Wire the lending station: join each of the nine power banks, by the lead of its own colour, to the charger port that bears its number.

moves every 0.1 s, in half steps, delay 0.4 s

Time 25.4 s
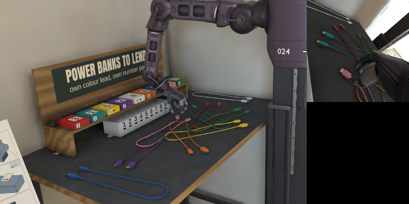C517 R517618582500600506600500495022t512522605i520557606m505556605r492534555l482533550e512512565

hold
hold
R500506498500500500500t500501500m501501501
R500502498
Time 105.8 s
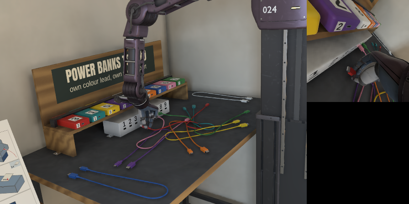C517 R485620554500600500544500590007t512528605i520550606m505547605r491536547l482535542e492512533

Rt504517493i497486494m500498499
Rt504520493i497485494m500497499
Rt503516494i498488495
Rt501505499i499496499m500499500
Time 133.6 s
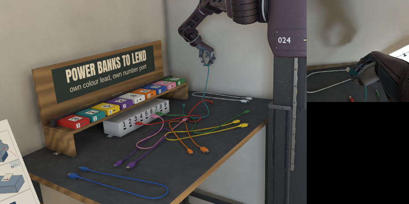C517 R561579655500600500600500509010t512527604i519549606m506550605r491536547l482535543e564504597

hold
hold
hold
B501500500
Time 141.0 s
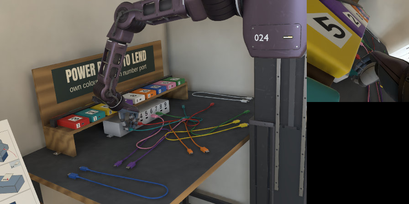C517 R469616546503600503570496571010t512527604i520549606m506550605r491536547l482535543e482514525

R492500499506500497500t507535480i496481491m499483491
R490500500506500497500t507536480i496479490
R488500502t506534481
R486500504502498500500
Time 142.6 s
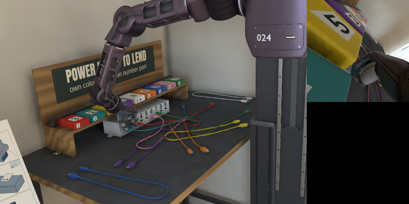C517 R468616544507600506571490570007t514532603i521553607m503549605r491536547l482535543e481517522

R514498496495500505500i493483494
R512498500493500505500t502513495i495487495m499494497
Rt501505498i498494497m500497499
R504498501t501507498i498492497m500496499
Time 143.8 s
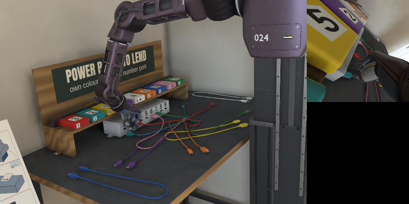C517 R471616544503600503571496571000t513536604i520543606m505542605r492533555l482533549e483514526

R509484493t500497500i500502500m500503500r500501500
R513476490500496500500t500490500i501509500m500511500r500500502l500500501
R511478492500486502500t500486501i501510500m500514501
R507484495498476502500i500513500
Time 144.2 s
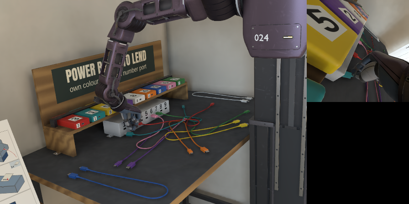C517 R471616544503600503571496571000t513537604i520543606m505542605r492534553l482533548e483513527

R506486499498468500500t500493500i500509499r500500501l500500502
R504488499496464503500m500502500r500500501
R504488497496466503500
R506490497498470502500
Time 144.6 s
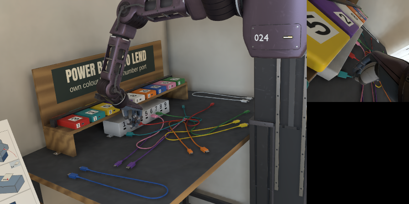C517 R473612543502600503566497575011t513527604i520549606m505553605r492534554l482533548e486509531

R504492497498478500500
R502494498498486500500
R502498498
hold
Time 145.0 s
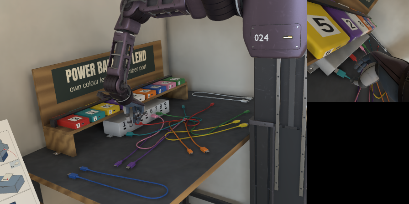C517 R473610543500600501545499589021t513523604i520556605m505556605r492534555l482533550e488506534

hold
hold
R494510503502502502500
R487524508503504504500
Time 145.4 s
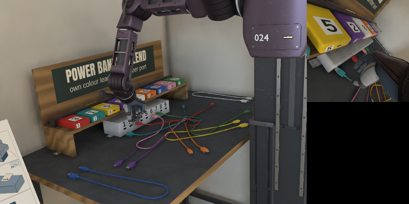C517 R474609543500600500537500593021t513522604i520556605m505556605r492534555l482533550e489505535

R483536511501506506500
R483542509501506506500
R491538505503504504500
R496530501
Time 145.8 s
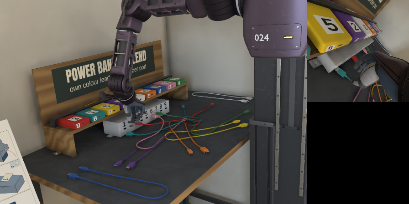C517 R472612544499600501538500592021t513522604i520556605m505556605r492534555l482533550e487507533

R500520498
R502512500
hold
R502500498
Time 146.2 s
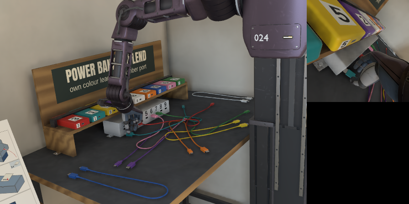C517 R470620545496600501541500591021t513522604i520556605m505556605r492534555l482533550e483513527

hold
hold
hold
Rt500503501i500498501m500496500
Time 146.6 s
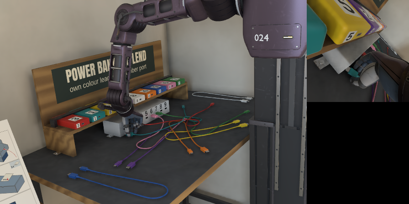C517 R470622546496600502541500591021t513522604i520556605m505556605r492534555l482533550e483515526

Rt500504501i500496501m500495500
Rt500505500m500495500
Rt500506500i500493500m500495500
Rt500501499i500493499m500499499
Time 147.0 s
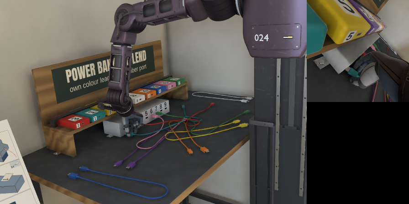C517 R470622545496600502541500591021t513523604i520556605m505556605r492534555l482533550e483515526

Rm500500499
Rt500510497i499496498m500495498l500500499
Rt502520494i498493497m500492497r500500498l500500498
Rt503526490i497490496m499489495l501500498
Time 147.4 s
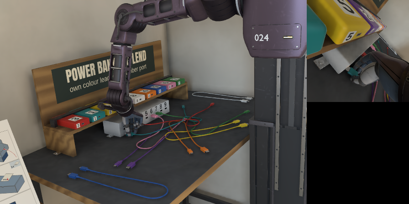C517 R470622546496600502541500591013t513525605i521551606m505552606r492534555l482533550e483515526

Rt503522491m499490495r500500497l501500498
Rt502516494i498492497m499491496l501501498
Rm500493498r500500498
Rr500500498l500500498
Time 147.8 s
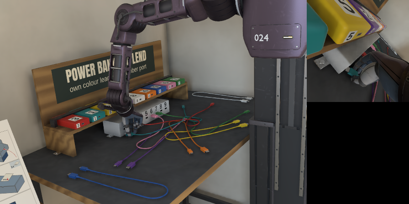C517 R470622545496600502541500591010t512527604i521550605m505551605r492534554l482533549e483515526

Rr500500498l500500498
hold
Rr500500498l500500498
hold
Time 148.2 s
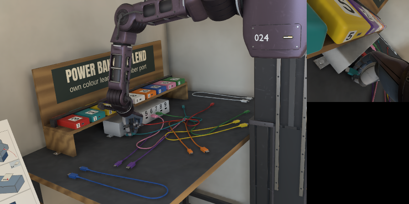C517 R470622545496600502541500591009t512529604i520551606m505550605r492534552l483534546e483515526

hold
R505494495r500501498l500501499
R511488492500502500500
R520482483498506500500
R529478475498508498500
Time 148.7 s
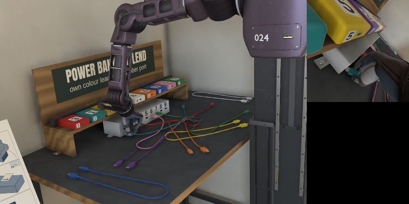C517 R470622545496600502541500591009t512529604i520551606m505550605r492533549l482533544e483515526

R541472465499514494500
R552468458499518492500r499501500l500501499
R557474453499520494500t502516495i498490497
R554482455500520498500t502518494i498489496m500492496
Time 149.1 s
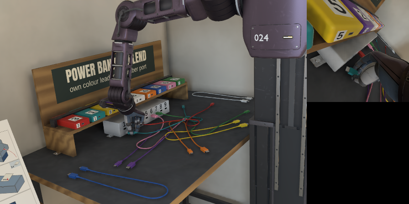C517 R473619542497600501544501590009t512529604i520551606m505550605r492534548l482534543e484512529

R543490463500518500500t502520492i498488495m500491495r500501499
R529494475500512500500t502519492
R514498486t502515495i498491497m500494497
R505498493m500493497
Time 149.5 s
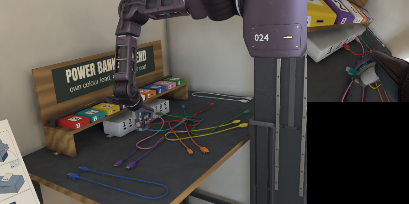C517 R485613533500600500556500583009t512529604i520551606m505550605r491535547l482535543e486508532

hold
R502498498500502500500
hold
R500500500
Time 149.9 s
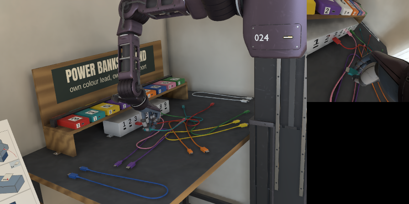C517 R488613530500600501561500580009t512529604i521551606m505550605r491536547l482535542e486508532

R491502505500504500500
R480502513502508498500
R465504524502516498500
R451508536504522497500
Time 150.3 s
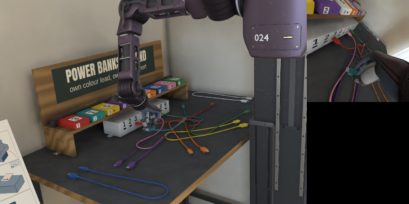C517 R488613530500600500561500579009t512529604i521551606m505550605r491536547l482535542e486508532

R447512538504520497500t503516494i498490497
R455514533502514498500t503518493i497489496m499491496
R467512523t503521492i497488496m499490496
R478506516t503521491i497487495m499490495
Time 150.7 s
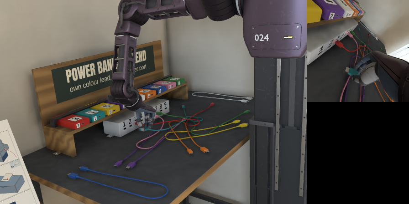C517 R481614536502600502570498572009t512529604i521551606m505550605r491536547l482535542e485509530

R489500508t503520492i498488495
Rt503515495i498490497m500493497
hold
hold
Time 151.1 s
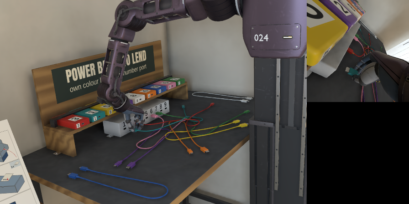C517 R473617541503600502574496567008t511529604i520551606m505550605r491536547l482535542e483513527

R496498503m500492497
R491498507
R487500510500502500500
R487500510
